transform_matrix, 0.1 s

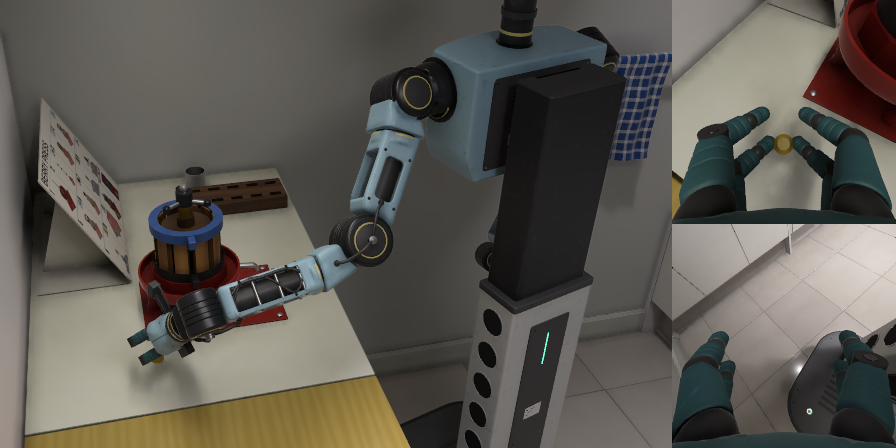R 43 -235 602, -51 -47 -72, -56 82 -13, 112, tips 19 -66 131, 19 66 131, -19 66 131, -19 -66 131. L 110 732 877, 68 18 -71, 25 -97 0, 29, tips 19 23 131, 19 -23 131, -19 -17 131, -19 16 131. Base. Camera -1047 1082 1857, 72 -46 -52, -52 -85 3
right matrix: -0.649 -0.561 -0.514 0.043 -0.335 0.817 -0.469 -0.235 0.683 -0.132 -0.718 0.602; gripper: 0.112; thumb: 0.019 -0.066 0.131; index: 0.019 0.066 0.131; middle: -0.019 0.066 0.131; ring: -0.019 -0.066 0.131
left matrix: 0.685 0.251 0.684 0.110 0.177 -0.968 0.178 0.732 0.706 -0.001 -0.708 0.877; gripper: 0.029; thumb: 0.019 0.023 0.131; index: 0.019 -0.023 0.131; middle: -0.019 -0.017 0.131; ring: -0.019 0.016 0.131
base: 0.000 0.000 0.000

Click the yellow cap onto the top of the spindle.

right matrix: -0.648 -0.561 -0.515 0.043 -0.336 0.817 -0.468 -0.235 0.683 -0.131 -0.718 0.602
left matrix: 0.692 0.213 0.690 0.133 0.150 -0.977 0.151 0.712 0.706 -0.001 -0.708 0.937; middle: -0.019 -0.001 0.125; ring: -0.019 0.001 0.124
